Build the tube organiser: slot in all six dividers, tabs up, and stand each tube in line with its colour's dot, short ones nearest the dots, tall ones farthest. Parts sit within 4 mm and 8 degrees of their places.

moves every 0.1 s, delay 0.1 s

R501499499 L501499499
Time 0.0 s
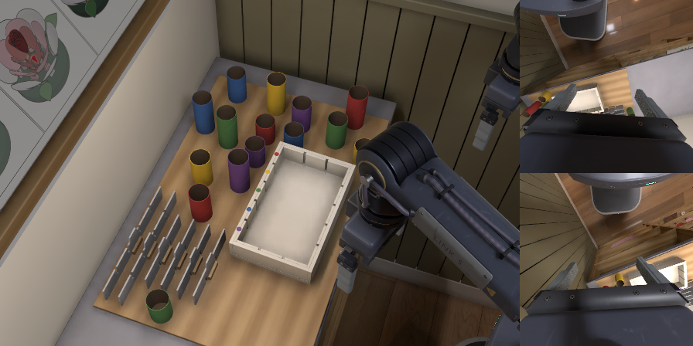C555 R601730438500600500434500425110e678663430 L537714366500600500434500425110e586663305

B504501505
B514502518
B528505534
R498501502 B541508549
B549510559
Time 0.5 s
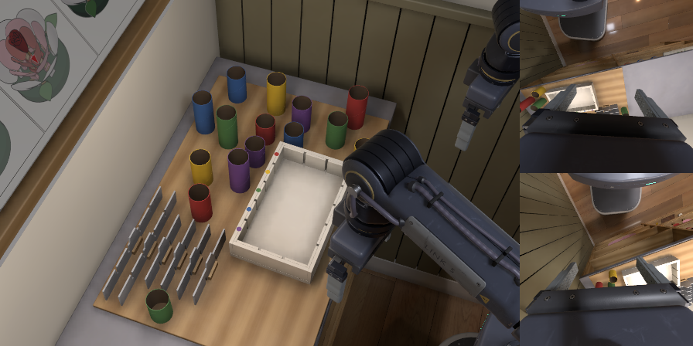C555 R585730439500600500441500419110e662663438 L528714361500600500441500419110e582663305

B554511567
B554511566
B552511565
B545510555
B534507541
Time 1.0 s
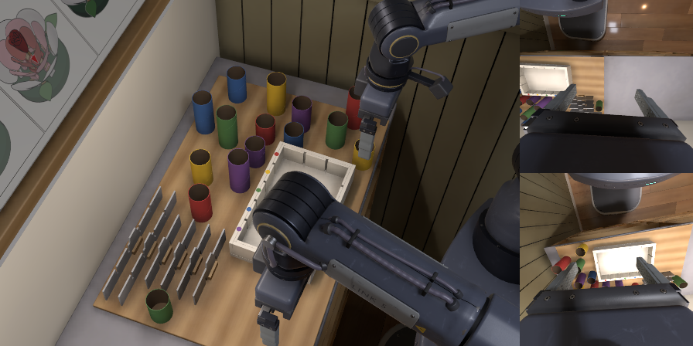C555 R541730434501600500461500408110e617663451 L504714345501600500461500408110e571663303

B520503525
hold
hold
hold
L498501501
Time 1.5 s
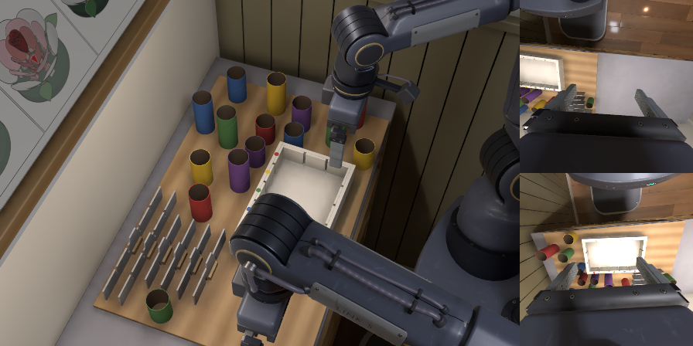C555 R534730432500600500465500406110e609663452 L502714341500600500465500406110e569663303

hold
hold
hold
R510502502 L497503506500504500460
R520504505 L490507513500508500500
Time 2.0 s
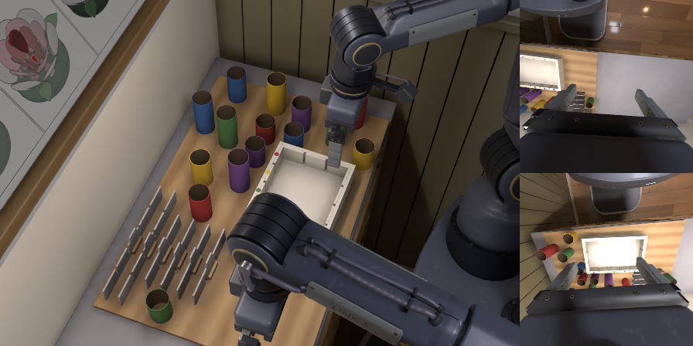C555 R535731432500600500465500406110e610663453 L500715342500600500463500407110e568663303

R528505508 L485514521499513500500
R530506508 L482519525499516501460
R525505506 L479523528500518501460
R517503503 L478523529500518501460
R508501502 L477524529500519501461
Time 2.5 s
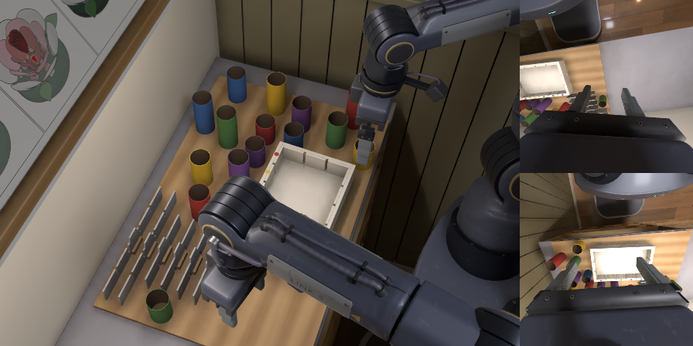C555 R548734436500600500465500406110e623664453 L488727357500600499436499424035e553664311

R503500501 L477524529500519501500
L477525528500518501500
L478524528500518501500
L479524529500519501500
L479524529500518502500
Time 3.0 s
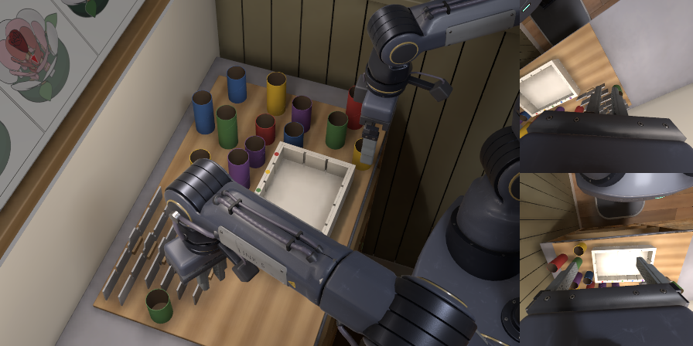C555 R548734436500600500465500406110e624664453 L477739372499600498415498448018e537669322

L478524529500518502500
L478523528500518501500
L477524528500519501500
L478524528500518501500
L478525529500518501500
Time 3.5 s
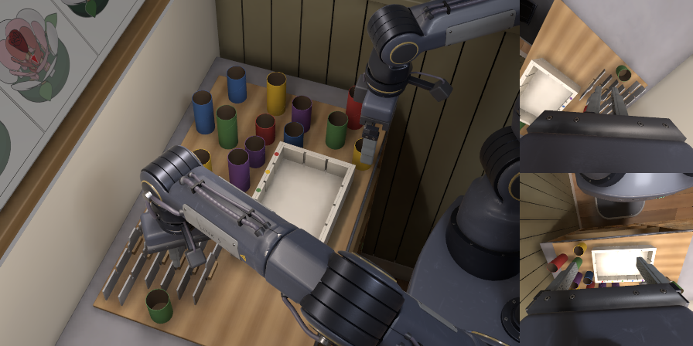C555 R548734436500600500465500406110e624664453 L465752387497600499402497479018e522678334

L477525530501519501500
L477524529501519502500
L478523528500518502500
L478524529500518501500
L478525528501518501500
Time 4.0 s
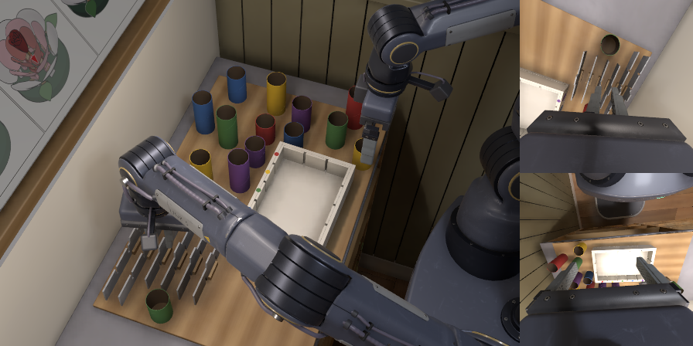C555 R548734436500600500465500406110e624664453 L451767405496600501402496517018e510694348

L480525525501516502500
L484522521501513502500
L490517514500509501500
L495511507500505501500
L499505502
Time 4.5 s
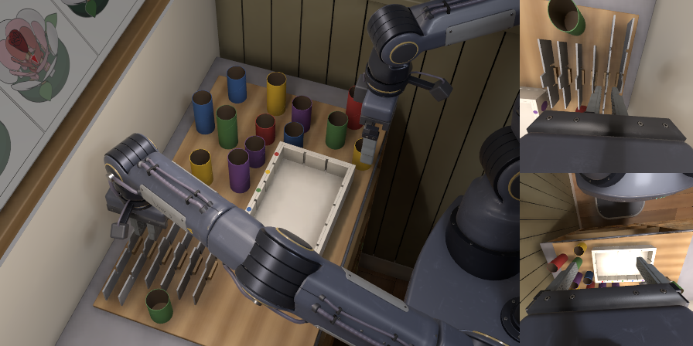C555 R548734436500600500465500406110e624664453 L444777413494600502407494535018e505708359

hold
hold
L500499499
hold
hold
hold
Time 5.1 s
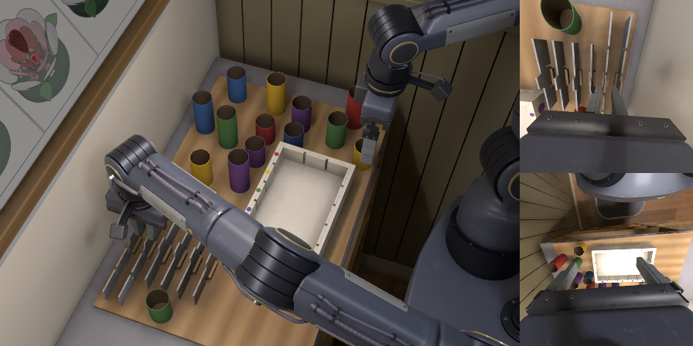C555 R548734436500600500465500406110e624664453 L444777413494600502406494535018e504708359

R501499499 L502499499
R502499498 L502498498
hold
R501499499
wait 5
L501508499
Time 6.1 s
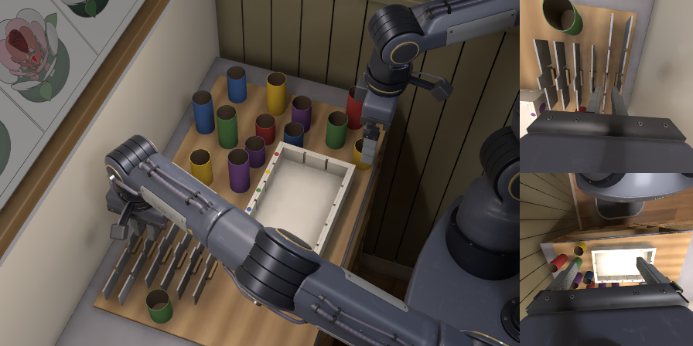C555 R549733436500600500465500406110e624664453 L445777413494600502406494535018e505707358

L501516498
L501520498500500499500
L501518499
L500513500
L500506499
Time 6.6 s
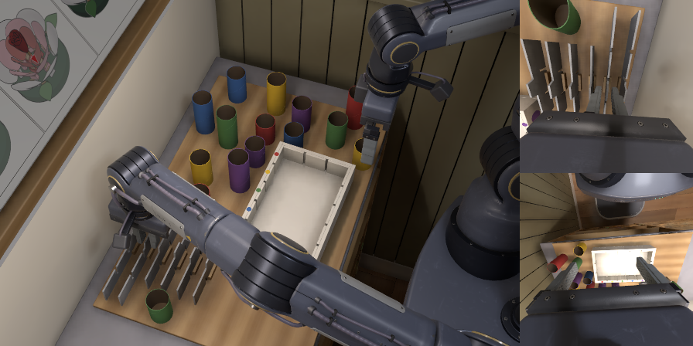C555 R548733436500600500465500406110e624664453 L445785413495600502406495535018e503711358

L501502499
hold
hold
L500499500500500500482
hold
hold
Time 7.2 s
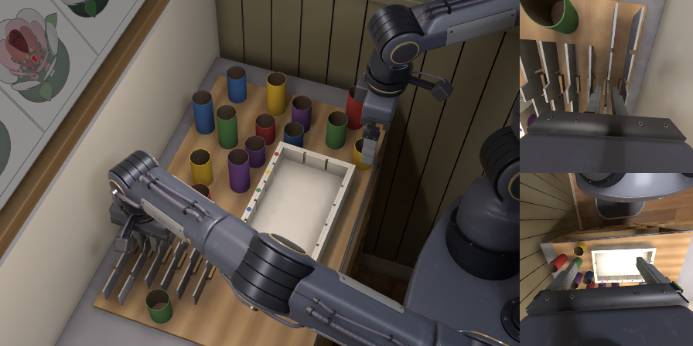C555 R549733436500600500465500406110e624664453 L444787413495600502406495535018e503711358

hold
hold
hold
hold
hold
L501492499
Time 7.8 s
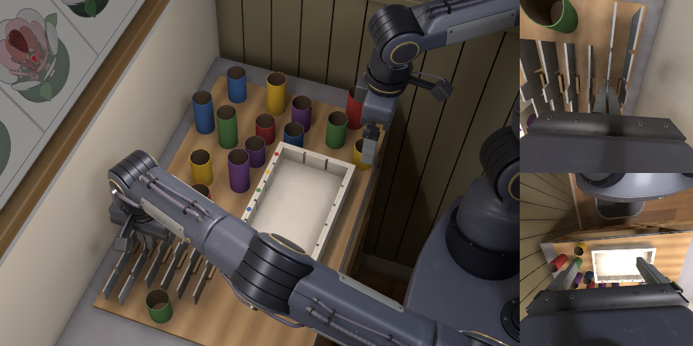C555 R549733436500600500465500406110e624664453 L444786413495600502406495535002e503711358

L502484499
L504474500
L508468502
L517463505501501500500
L527462508501501499500
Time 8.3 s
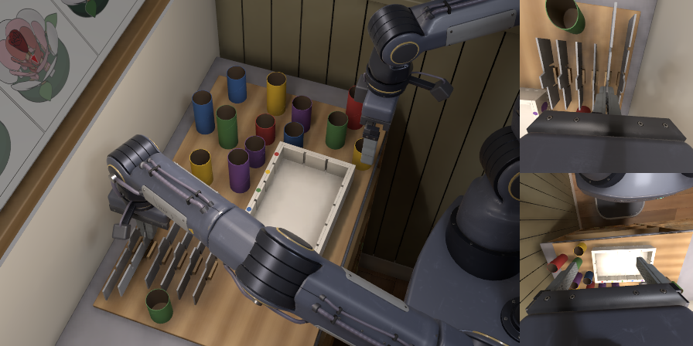C555 R548733436500600500465500406110e624664453 L448773414495600503407494535002e506704357

L537467511
L543475513500501498500
L547484515
L548490515501501498500e513482495
L550494515501501498500
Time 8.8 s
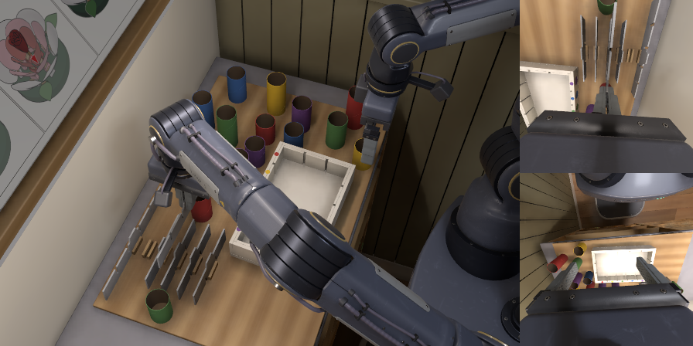C555 R549733436500600500465500406110e624664453 L473761422498600504407496537002e515690354

L551496515501501498500
L551499516501501498500
L551501517501501498500
L550505516500501497500
L546509514500501498500
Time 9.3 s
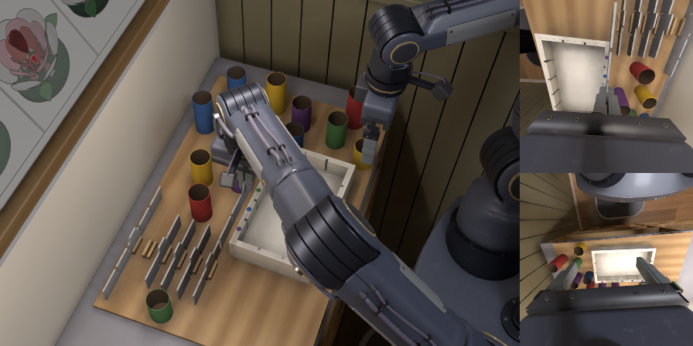C555 R549733436500600500465500406110e624664453 L497762430501600505408499538002e522683356

L537515511501501498500
L528519508
L515517503
L507512501
L501505499
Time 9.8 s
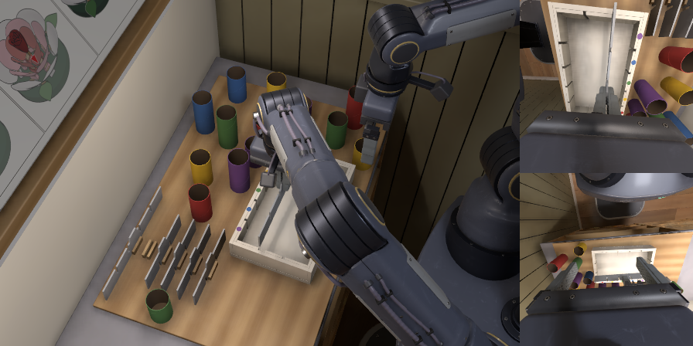C555 R549733436500600500465500406110e624664453 L509770434503600505408500539002e524683359

hold
hold
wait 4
L501501499
L500503499
L500505499
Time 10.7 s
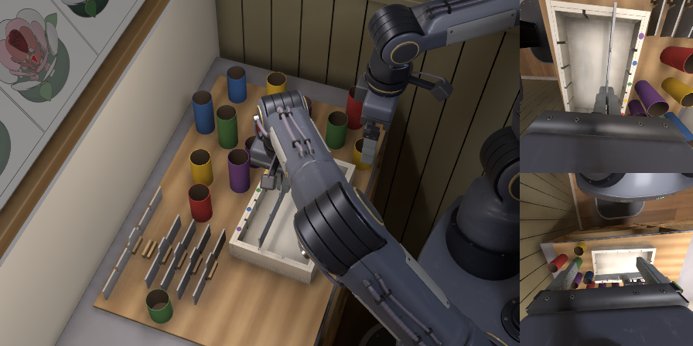C555 R549733436500600500465500406110e624664453 L509771434503600505408500539002e523683360

L500505498
L500505497
L500504497
L500505499499500501500
L500505499498500501500
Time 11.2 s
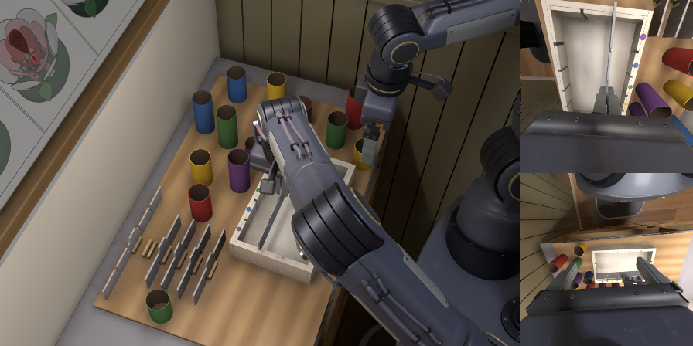C555 R549733436500600500465500406110e624664453 L509774434502600505408500539002e523684360

L501505499497500501500
L501505499498500501500
L501505499498500501500
L501505499498500501500
L501505499
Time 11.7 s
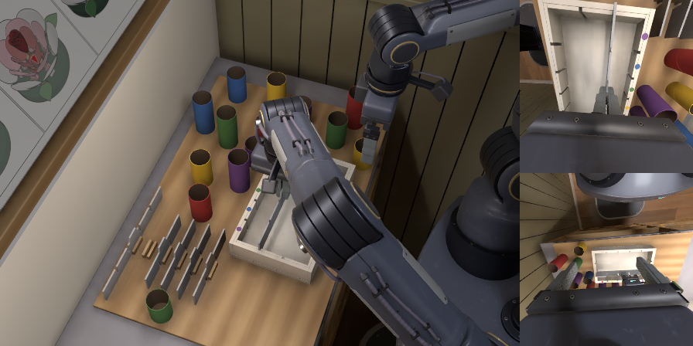C555 R549733436500600500465500406110e624664453 L509777434501600501408500539002e523686364

L500505499
L500505499
L501505499
L501505499
L501505499
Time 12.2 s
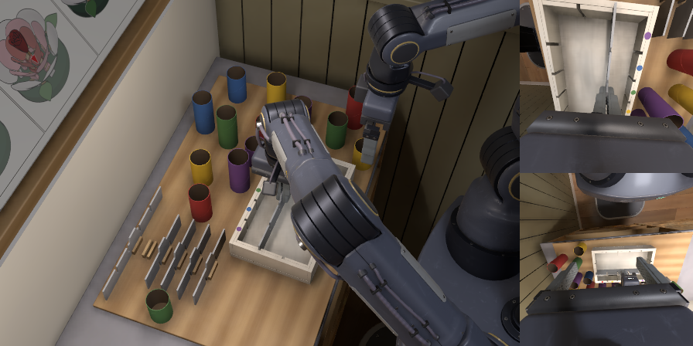C555 R549733436500600500465500406110e624664453 L509780434500600500408500539002e523687365

L500505499
L500505499
L501505499
L501505499500500500515
hold
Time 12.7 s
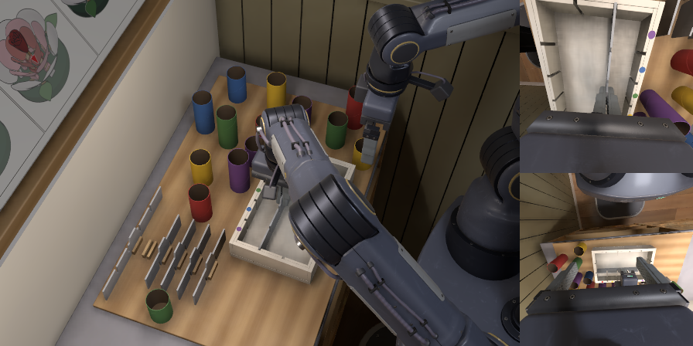C555 R549733436500600500465500406110e624664453 L509783434500600500408500539002e522688366

hold
hold
hold
hold
R509499496 L501486499
R517499494 L500474499500500500505
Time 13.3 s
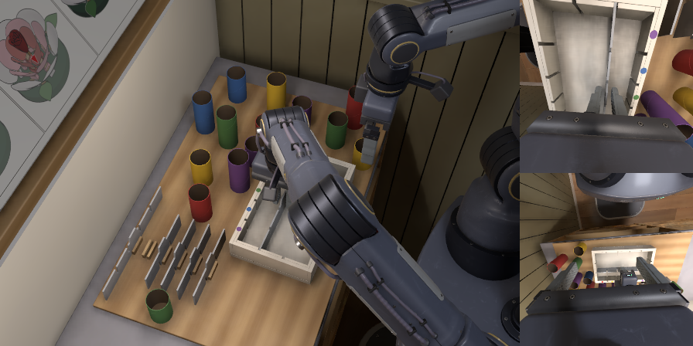C555 R550733435500600500465500406110e625664453 L509782434500600500408500539017e522687365

R523499491 L495469498500500501500
R524500491 L486474495
R520500492 L470484491501500501500
R512499494 L457495487501499502500
R506499497 L449501485501499503500
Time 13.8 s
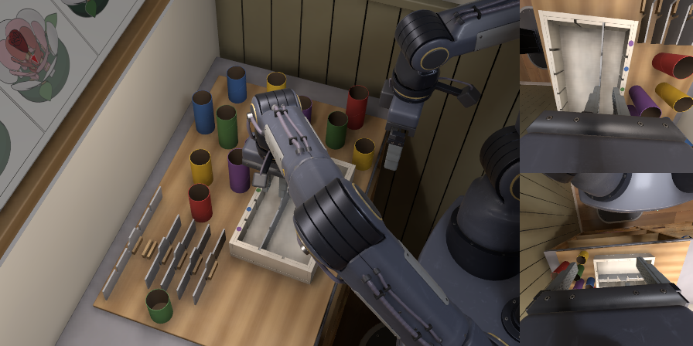C555 R560733432500600500465500406110e635666453 L497771431498600501408498538022e521686360

L447502485501499503500
L447502484501499503500
L445502484501499503500
L446502484501499503500
L447501485501499503500
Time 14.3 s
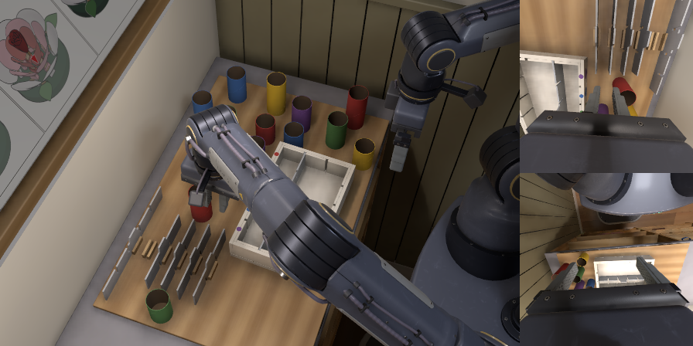C555 R560733432500600500465500406110e635666453 L471773424494600502407494537022e513694358

L446501484501499503500
L448502485501499503500
L453503486501499503500
L459505488
L474507492501500502500
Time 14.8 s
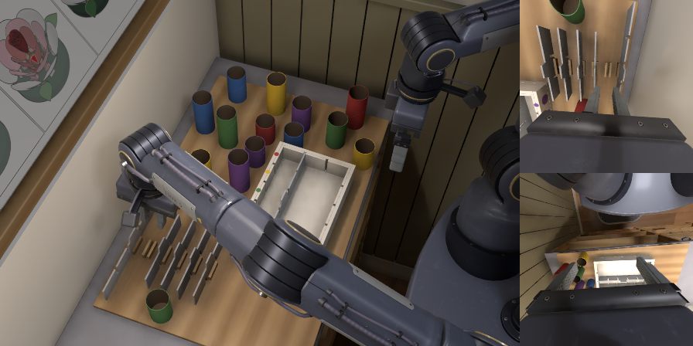C555 R560733432500600500465500406110e635666452 L441774416490599504407489535022e505708361

L488509496
L497505499
hold
hold
L501498499
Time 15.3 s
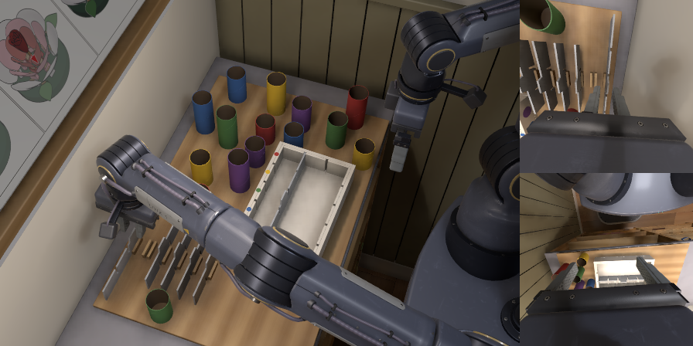C555 R560733432500600500465500406110e635666453 L438777415489599504407488535022e504711361

hold
hold
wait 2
L500507500
L499514500500499500500
L499517500
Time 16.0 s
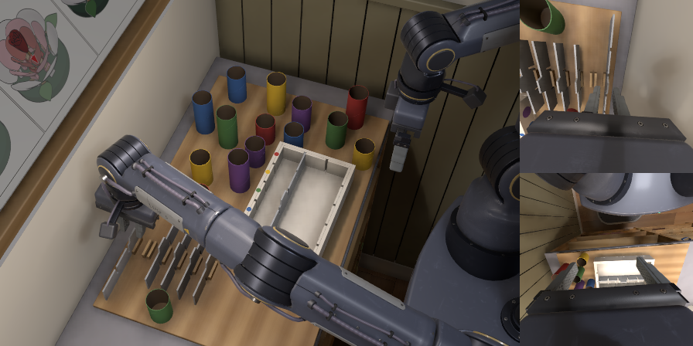C555 R560733432500600500465500406110e635666452 L438780415489599504407488535022e503713361

L500515500
L500511499
L500505499
L501502500
L501500500
